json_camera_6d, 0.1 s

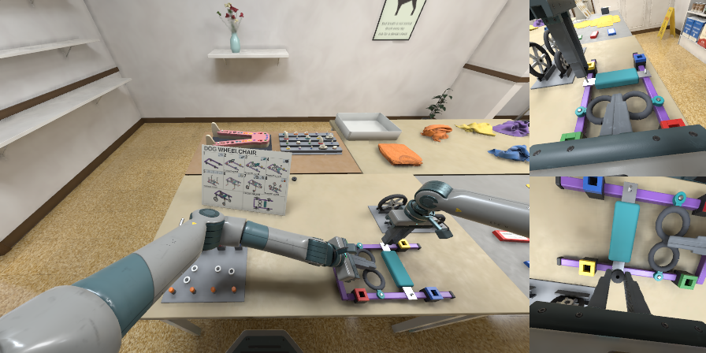R 484 245 681, 0 73 68, -100 1 -1, 27. L 381 320 634, 87 35 34, 1 68 -73, 0. Base. Head 0 43. Camera 710, 0 -73 -68
{"right": {"position": [0.484, 0.245, 0.681], "rotation": [0.015, 0.679, -0.734, -1.000, 0.010, -0.011], "gripper": 0.027}, "left": {"position": [0.381, 0.320, 0.634], "rotation": [0.486, -0.643, -0.592, 0.014, 0.683, -0.731], "gripper": 0.000}, "base": [0.000, 0.000, 0.000], "head": [-0.002, 0.747]}

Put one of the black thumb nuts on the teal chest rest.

{"right": {"position": [0.484, 0.246, 0.682], "rotation": [0.015, 0.680, -0.733, -1.000, 0.011, -0.010], "gripper": 0.000}, "left": {"position": [0.380, 0.325, 0.639], "rotation": [0.501, -0.638, -0.584, 0.016, 0.682, -0.732], "gripper": 0.000}, "base": [0.000, 0.000, 0.000], "head": [-0.001, 0.747]}
